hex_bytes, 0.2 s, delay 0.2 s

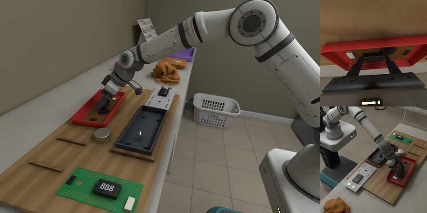R -211 361 601, -56 83 6, -12 0 -99, 69. Camera 1258, 4 52 85, 100 -7 0

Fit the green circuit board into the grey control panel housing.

85398B73B8217EE80C798
